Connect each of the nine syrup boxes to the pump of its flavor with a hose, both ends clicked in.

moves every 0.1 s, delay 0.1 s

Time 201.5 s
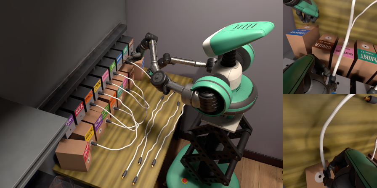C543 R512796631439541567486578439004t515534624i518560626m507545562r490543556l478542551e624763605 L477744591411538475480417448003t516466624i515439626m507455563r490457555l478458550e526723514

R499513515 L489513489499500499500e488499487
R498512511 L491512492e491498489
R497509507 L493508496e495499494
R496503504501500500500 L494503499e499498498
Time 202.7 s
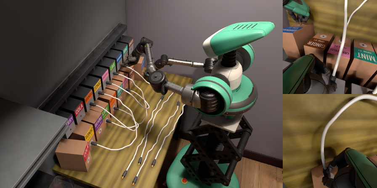C543 R508803637439541568486579440004t518534624i518560626m507545562r490543556l478542551e620763604 L470750588411539475478417449003t516466624i515439626m507455563r490457555l478458550e522720510

R497499501t501524490i502475489 L496498501499500498500t502469486i507533483
Rt502528488i504471486 Lt502465483i507536480
Rt502532485i503467483 Lt503462480i509540476
Rt503535483i505463480 Lt503461479i509541475
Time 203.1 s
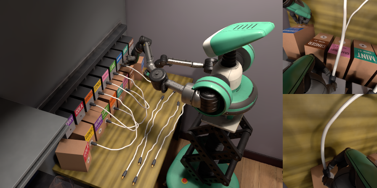C543 R508802637440540569484579440003t518534624i518560626m507545562r490543556l478542551e619763603 L470749589412541475475417450003t516465624i516440626m507455563r490457555l478458550e522717512

Rt504538479i508461477
Rt504540478i508459475
Rt504539478
Rt504538479i509458475
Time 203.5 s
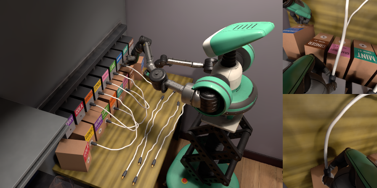C543 R508803637440540569484579440002t518536624i516561626m507545562r490543556l478542551e619763603 L470749589412541475475417450002t517464624i516439626m507455563r490457555l478458550e522717512

Lt502463480
R502500499 L495500500500500499500
R508500499500498499500 L491499500501500498500
R512499498 L487499500504500497500e497493496
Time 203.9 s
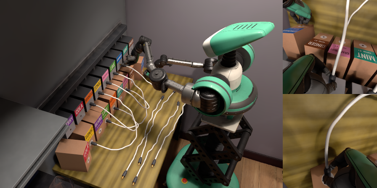C543 R508802637440540569484579440002t518536624i515561626m507545562r490543556l478542551e619763603 L469749589413542475475417450002t516464624i515439626m507455563r490457555l478458550e522717512

R512496496t502534482i508461478 L487498500508500496500t502464481i508541476e492494490
R508493493t500527488i506467484m500500499r499500499 L484498499512500496500
R504491491t499519493i505475490r499501499l500500499 L482500499515500495500i508542474
R500488490500501500500t499517494i504477491 L482501499516500494500t504463479
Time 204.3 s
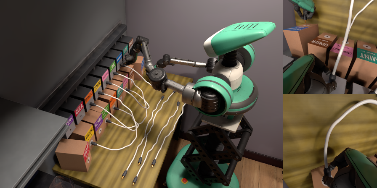C543 R513801635439541568486579440003t518535624i516561626m507545562r490543556l478542551e624763604 L467749589415549480470424442002t516463623i516438626m507455563r490457555l478458550e520716509

R498488489500502501500i504478492m499500500 L484501498516500494500
R497492492500503501500r500499500l500500501 L485501499513499495500
R496497497 L486502499510499497500
R497501501 L491503500506499499500
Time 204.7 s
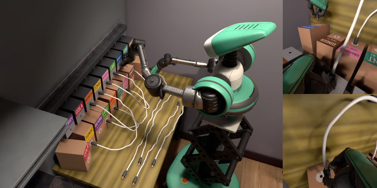C543 R513795631440539570483579441004t516534624i516561626m506545561r489544555l478542550e625764604 L466748589419559491464440429000t517461622i517436626m507455563r490457555l478458550e515720501

R497502502500500500500 L498503501
L500502502
L500502502501500500500
hold
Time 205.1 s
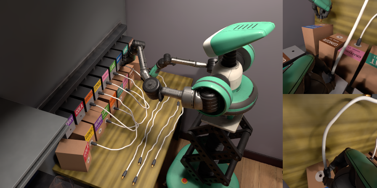C543 R512796631440539570483579441004t516534624i516560626m506545561r490543555l477542551e624764604 L466748589420560493464444426000t515461622i517436626m507455563r490457555l478458550e514721498

hold
hold
hold
R500501501
Rt500519493m500500501
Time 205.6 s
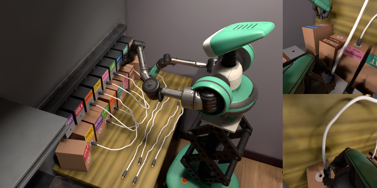C543 R512796631440539570483579441004t516534624i516560626m506545561r490543555l477542551e624764604 L466749589420560494464444425001t515461622i517436626m507455563r490457555l478458550e513722497

R500501502
hold
hold
hold
R498509507500499499500 Lt504474488i505533485
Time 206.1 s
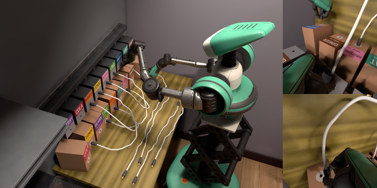C543 R513796632440539570483579441004t516534624i516561626m506545562r490543555l477542551e625764604 L466749589420560494464444425001t515461622i517436626m507455563r490457555l478458550e513722497

R497516514499498498500 L500501502t501492497i501510497
R497518515499497498500 L501501502t500501500i500499500
R497513512500496499500 Li501498500
R496508507500497499500 L502497503t500500499i500497500
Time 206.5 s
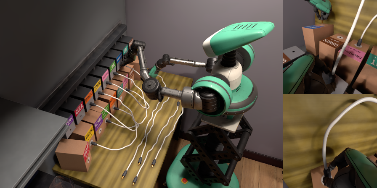C543 R512801636439541568486579440004t516534624i516561626m506545562r490543555l477542551e623763605 L467749589420560494464444425005t515465623i516436626m507455563r490457555l478458550e513722497

R496504504 L503494504t500500499i500497500
R497502501 L503494504t500506500i500495500m500501502r500501502l500501501
Lt499509501i499498500m500501506r500501504l501503503
R500499500 Lm499502507r500502507l500501504
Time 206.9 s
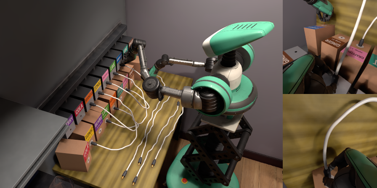C543 R510803638438542567488579440004t516534624i516561626m506545562r490543555l477542551e622762605 L468747590420560494464444425010t515469623i516431626m507456564r490457557l478459551e514721499

Lt500504501m499501507r500501505l500501503
Lm500500505r500500502l501500506
Lr500500502
L500500500
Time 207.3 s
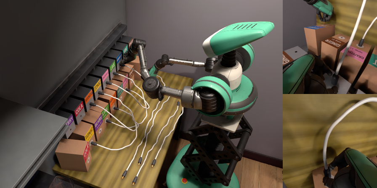C543 R510803638438542567488579440004t516534624i516561626m506545562r490543555l477542551e622762605 L468747590420560494464444425016t515475624i516431626m506457572r490459562l479461557e514721499

R500499499 Lm500499501r500500502
Lr500500502
hold
Lr500501501
Lr500501501
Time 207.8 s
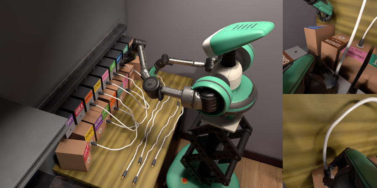C543 R510803637438542567488579440004t516534624i516561626m506545562r490543555l477542551e622762605 L468747590420560494464444425016t515475624i516431626m507456574r490460566l479461559e514721499

hold
L503501498500499501500t500501500i499500499
R500499500 L508504496501498503500
L511506494502497504500
R498500501 L511506494502497504500i500499500
R496502501 L508503495t500496500i500503500
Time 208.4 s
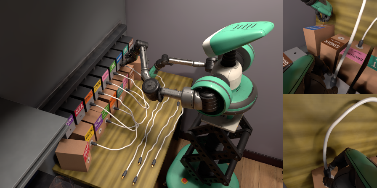C543 R510803638438542567488579440004t516534624i516561626m506545562r490543555l477542551e622762605 L470749589418557493467444424017t515475624i515431625m507456574r490460566l479461559e513723496

R495503500t499519493i504477491 L504501497
R496502500 Li500504500
R496500501t499521492i502476490 L500499499t500497500i500504500
R495500501499499498500t500527489i499474487 L499499500t500497500i500504500
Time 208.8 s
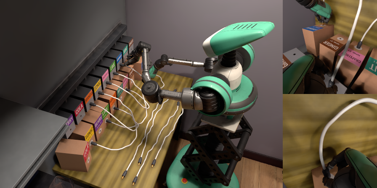C543 R509803638438541567487579440004t516533624i522559626m506545562r490543555l477542551e620762605 L472749588417556492470444423012t515472624i515434625m507456574r490460566l479461559e513724495

R495499501499498497500t502530487i502470485 Lt500497500i500504500
R496498501i506470486 Lt500497500i501504500
R498499500500499498500i506470485 Lt500497500i501504500
R499499500t504534484i507466482 Lt500497500i501504500
